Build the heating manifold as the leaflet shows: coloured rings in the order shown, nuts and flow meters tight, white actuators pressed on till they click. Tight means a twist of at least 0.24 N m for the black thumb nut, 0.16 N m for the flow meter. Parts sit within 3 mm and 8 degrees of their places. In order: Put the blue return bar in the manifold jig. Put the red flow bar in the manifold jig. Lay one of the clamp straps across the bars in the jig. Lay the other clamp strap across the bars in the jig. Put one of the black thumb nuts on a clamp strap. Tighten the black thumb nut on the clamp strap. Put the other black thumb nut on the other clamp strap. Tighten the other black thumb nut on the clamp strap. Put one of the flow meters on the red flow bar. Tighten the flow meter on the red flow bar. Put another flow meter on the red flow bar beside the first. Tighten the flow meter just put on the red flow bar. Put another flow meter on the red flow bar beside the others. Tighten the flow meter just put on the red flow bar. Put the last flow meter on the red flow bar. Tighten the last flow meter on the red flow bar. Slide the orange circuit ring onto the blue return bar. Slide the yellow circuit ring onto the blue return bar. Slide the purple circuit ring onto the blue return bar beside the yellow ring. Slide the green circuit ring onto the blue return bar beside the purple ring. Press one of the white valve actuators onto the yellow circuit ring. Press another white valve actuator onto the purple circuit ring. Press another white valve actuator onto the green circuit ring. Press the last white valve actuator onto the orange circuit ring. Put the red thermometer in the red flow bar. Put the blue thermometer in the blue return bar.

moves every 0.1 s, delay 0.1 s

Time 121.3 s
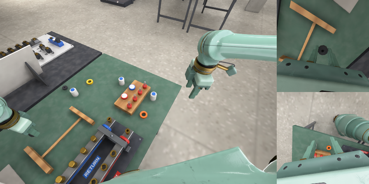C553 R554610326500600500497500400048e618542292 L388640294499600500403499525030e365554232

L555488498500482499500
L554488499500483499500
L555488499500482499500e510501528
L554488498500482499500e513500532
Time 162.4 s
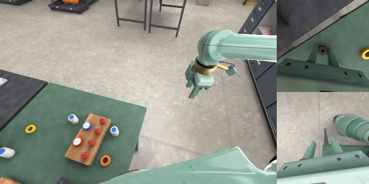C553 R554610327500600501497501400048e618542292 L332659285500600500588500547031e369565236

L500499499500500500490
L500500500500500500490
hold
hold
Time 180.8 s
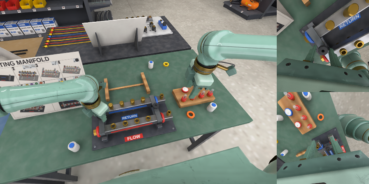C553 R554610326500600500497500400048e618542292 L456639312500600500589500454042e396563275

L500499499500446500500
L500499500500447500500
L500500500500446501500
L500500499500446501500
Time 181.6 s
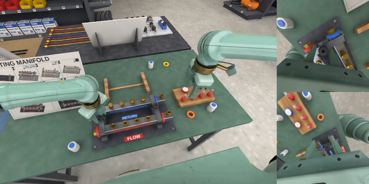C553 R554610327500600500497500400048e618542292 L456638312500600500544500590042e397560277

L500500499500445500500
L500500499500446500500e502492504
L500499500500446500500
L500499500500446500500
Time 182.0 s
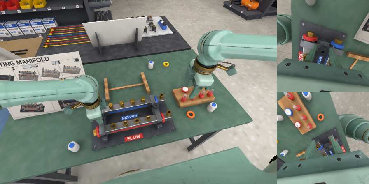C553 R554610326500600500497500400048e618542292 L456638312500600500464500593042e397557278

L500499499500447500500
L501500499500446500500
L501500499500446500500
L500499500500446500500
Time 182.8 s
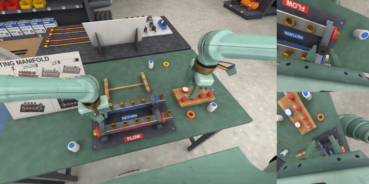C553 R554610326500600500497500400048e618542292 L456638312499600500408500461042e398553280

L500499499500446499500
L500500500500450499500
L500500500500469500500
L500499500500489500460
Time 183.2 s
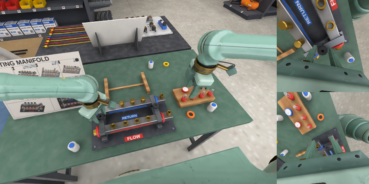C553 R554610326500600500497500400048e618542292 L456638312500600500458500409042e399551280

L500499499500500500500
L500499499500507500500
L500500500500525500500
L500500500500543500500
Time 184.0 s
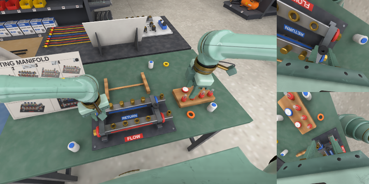C553 R554610326500600500497500400048e618542292 L456638312500600500405500467031e398553280

L499500499500554500500
L499500499500554500500
L499500499500555500500e499502499
L499500499500555500500
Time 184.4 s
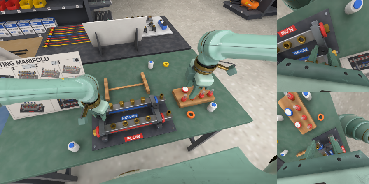C553 R554610326500600500497500400048e618542292 L456638312500600500411500545031e397555279

L499500499500554500500
L499500499500553500500
L499500499500554500500
L499500499500554500500
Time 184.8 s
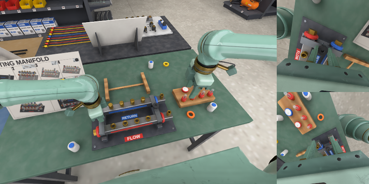C553 R554610326500600500497500400048e618542292 L456638312500600500471500596031e397557278

L499500499500553500500
L499500499500554500500
L499500499500554500500
L499500499500554500500
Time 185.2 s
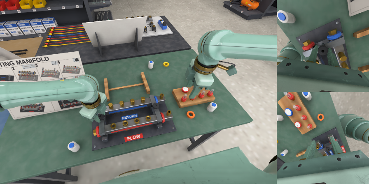C553 R554610326500600500497500400048e618542292 L456638312500600500548500587031e397559277

L499500499500554500500
L499500499500554500500
L499500499500555500500
L499500499500554500500
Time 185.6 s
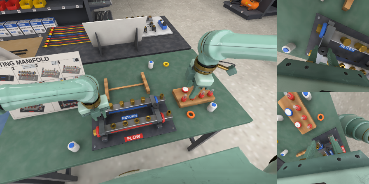C553 R554610326500600500497500400048e618542292 L456638312500600500597500525031e396561276

L499501499500554500500
L499501499500554500500
L499501499500554500500
L499501499500554500500
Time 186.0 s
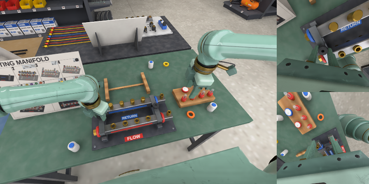C553 R554610326500600500497500400048e618542292 L456638312500600500585500448031e396563275

L499501499500554500500
L499501499500551501500
L499501499500532501500
hold
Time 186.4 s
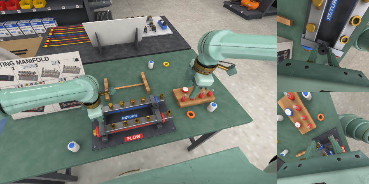C553 R554610326500600500497500400048e618542292 L456638312500600500528500404031e396565275

hold
L499501499500500500500
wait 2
L499501499500498500515
L499501499500493500511
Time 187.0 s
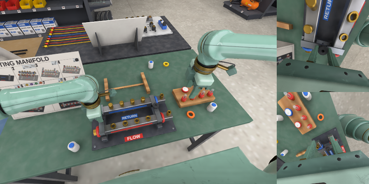C553 R554610326500600500497500400048e618542292 L456638312500600500523500403031e396565274

L499500499500474500500
L500499499500456500500
L500499499500448500500e501492503
L500500500500446500500
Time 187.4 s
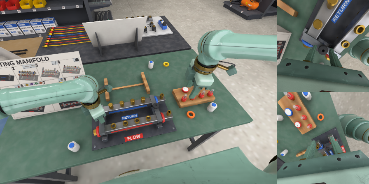C553 R554609326500600500497500400048e618542292 L456638311500600500564500423042e396565275

L500499500500446500500
L500500499500446500500
L500500500500446500500
L501499500500447500500
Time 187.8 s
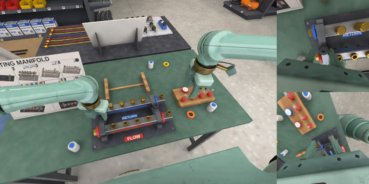C553 R554610326500600500497500400048e618542292 L456639311500600500600500493042e396562275

L501499500500447500500
L500500499500446500500
L500500499500445500500
L500499500500446500500
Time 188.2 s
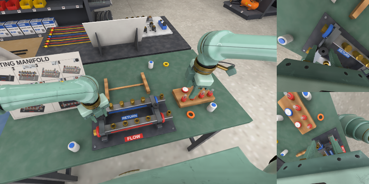C553 R554610327500600500497500400048e618542292 L456639311500600500575500566042e396561276

L500499500500446500500
L500500500500446500500e502492504
L500500499500447500500
L500499499499446500500
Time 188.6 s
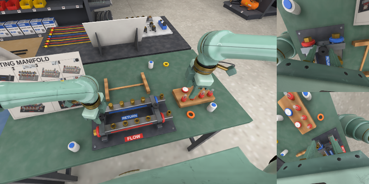C553 R554610326500600500497500400048e618542292 L456639312500600501504499600042e397559277

L500499500499446500500
L500500500500446500500
L500500500500445500500
L500499499500446500500
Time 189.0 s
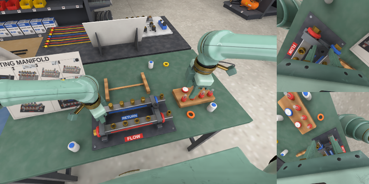C553 R554610326500600500497500400048e618542292 L456639312500600500431500572042e397556278

L500499499500446500500
L500500499500446500500
L500500500500447500500
L500499500500446500500
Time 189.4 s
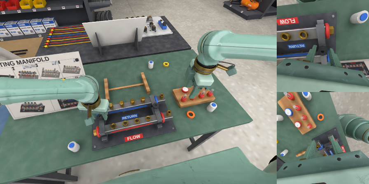C553 R554610326500600500497500400048e618542292 L456639311500600500400500500042e398554279

L500499500500446500500
L500500499500446500500
L500500499500446500500
L500499500500450500500
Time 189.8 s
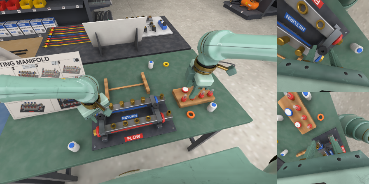C553 R554610326500600500497500400048e618542292 L456639311500600500431500428042e399552280

L500499500500469500500
L500500500500489500460
L500500499500500500500
L500499499500507500500
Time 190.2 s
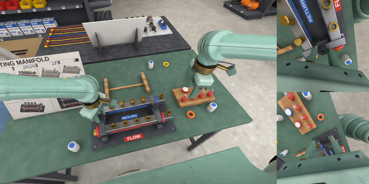C553 R554610326500600500497500400048e618542292 L456639312500600500463500407031e399551280

L500499498500525500500
L500499498500544500500
L500499498500554500500
L500499498500556500500
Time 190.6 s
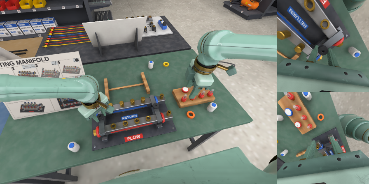C553 R554610326500600500497500400048e618542292 L456639312500600500427500432031e399552280

L500500498500555500500
L500500498500554500500
L499500498500555500500
L499500498500556500500
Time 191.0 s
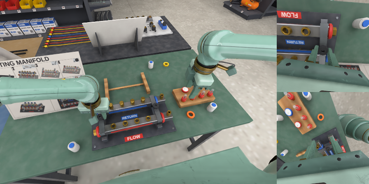C553 R554610326500600500497500400048e618542292 L456639312500600500400500505031e398554279

L499500498500556500500
L499500498500555500500
L499500498500555500500
L499500498500555500500
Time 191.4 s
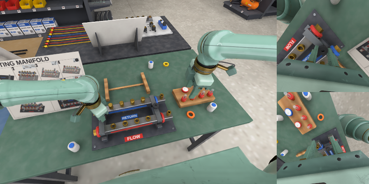C553 R554610326500600500497500400048e617542292 L456639312500600500435500576031e397557278

L499500498500555500500
L499500498499555500500
L498500498499555500500
L498500499500556500500e499501499
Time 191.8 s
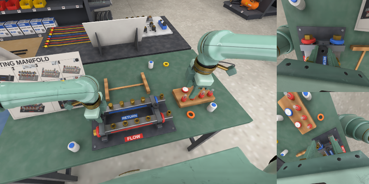C553 R554610326500600500497500400048e618542292 L457639312500600500510500599031e397559277

L498500499500555500500
L498500499499555500500
L498500499500555501500
L498500499500554501500
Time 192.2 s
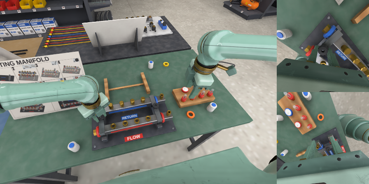C553 R554610326500600500497500400048e618542292 L456639312500600500579500562031e397560277

L498500499500555501500
L499500499500555501500
L499500499500555501500
L499500499500555500500
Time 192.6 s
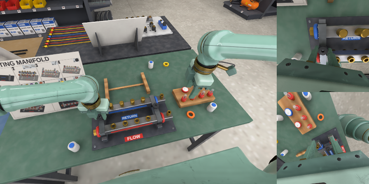C553 R554610326500600500497500400048e618542292 L456639312500600500599500486031e396562276

L499500499500555500500
L499500499500554501500
L499500499500553500500
L499500499500550500500
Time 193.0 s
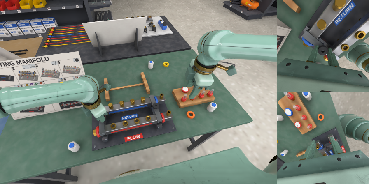C553 R554610326500600500497500400048e618542292 L456639312500600500558500419031e396564275

L499500499500532500500
L499500499500512500500
hold
L499500499500500500500
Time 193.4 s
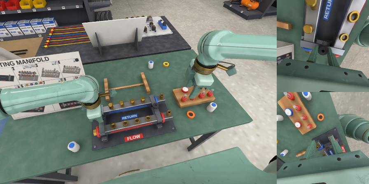C553 R554610326500600500497500400048e617542292 L456639312500600500523500403031e396565275

hold
L499500499500499500514
L499500499500498500511
L500500499500493500500
L500499499500475500500
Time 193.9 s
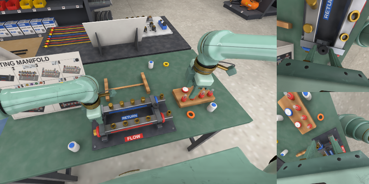C553 R554610326500600500497500400048e618542292 L456639312500600500525500403042e396565275

L500499500500457500500
L500500500500448500500
L500500500500446500500
L501499500500445500500
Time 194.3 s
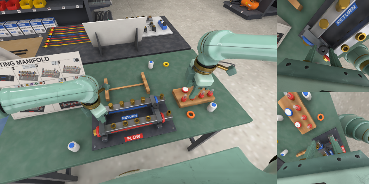C553 R554610326500600500497500400048e618542292 L456639311500600500577500436042e396564275

L501499499500445501500
L500499499500446501500
L500500500500447500500
L500500500501446500500
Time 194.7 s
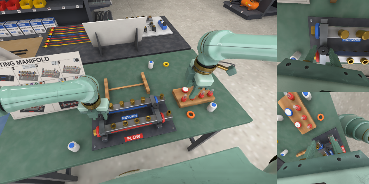C553 R554610326500600500497500400048e618542292 L456639311500600500599500512042e396563276

L500499500500446500500e501492503
L500499499500446500500
L500499500500446500500
L500500500500446500500
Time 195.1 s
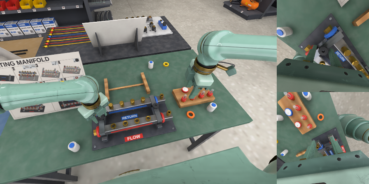C553 R554610327500600500497500400048e618542292 L456639311500600500560500580042e397560277

L500500500500446500500
L500500499500446500500
L500499499500446500500
L500499500500446500500
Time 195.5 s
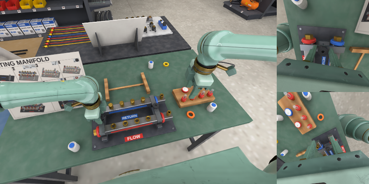C553 R554610327500600500497500400048e618542292 L456639311500600500484500599042e397559277

L500499500500446500500
L500500499500446500500
L500500499500446500500
L500499500500447500500
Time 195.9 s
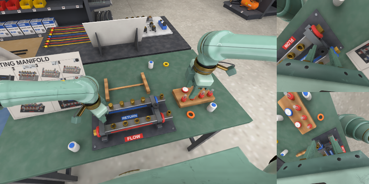C553 R554610327500600500497500400048e618542292 L456639311500600500418499557042e397557278

L500499500500446500500e503492504
L500500499500446499500
L500500499500446499500
L500499500500446500500
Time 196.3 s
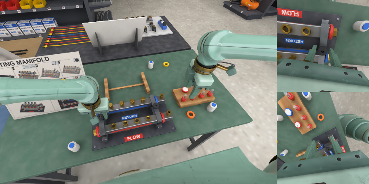C553 R554610326500600500497500400048e617542292 L456639311500600500402500481042e398554279

L501499500500446500500
L500500499500446500500
L500500499500450500500
L500499500500468500500
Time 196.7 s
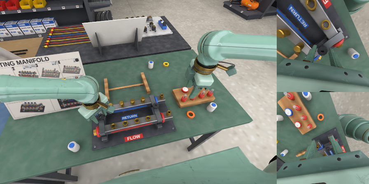C553 R554610326500600500497500400048e618542292 L456639311500600500445500416042e399552280

L500499500500488500460
L500499500500500500500
L500500499500507500500
L500500498500525500500
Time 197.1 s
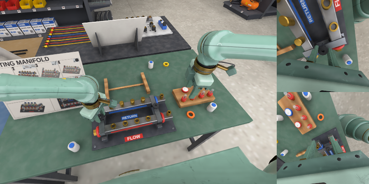C553 R554610326500600500497500400048e618542292 L456639312500600500461500408031e399551280

L500500498500544500500
L500500498500553500500
L500500498500555500500
L500500498500555500500
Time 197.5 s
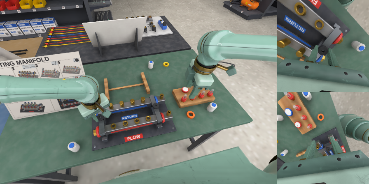C553 R554610326500600500497500400048e618542292 L456639312500600500414500449031e399553280

L499500498500555500500
L499500498500555500500
L499500498500554500500
L499500498500555500500
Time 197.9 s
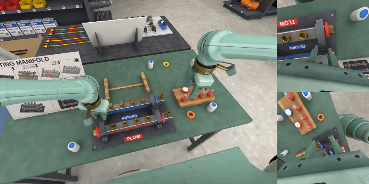C553 R554610326500600500497500400048e617542292 L456639312500600500403500526031e398555279

L499500498500555500500
L499500498500555500500
L499500498500555500500
L499500498500556500500
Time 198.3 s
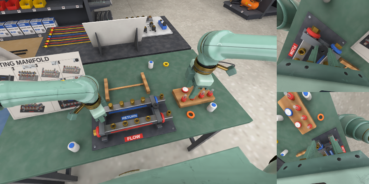C553 R554610326500600500497500400048e618542292 L456639312500600500452500588031e397557278

L499500498500554500500
L499500499500554500500
L498500499500555500500
L498500499500555500500
